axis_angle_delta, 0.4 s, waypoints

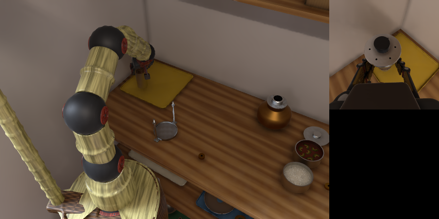R 730 71 146, 56 32 -77, 48 -88 -1, 59. Base. Camera -483 -343 1141, 68 17 -72, 18 -98 -7

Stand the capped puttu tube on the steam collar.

position: -3.1 -13.8 6.3; rotation: 0.03 -0.02 -1.00 5.5; gripper: 4.9
base: 0.0 0.0 0.0
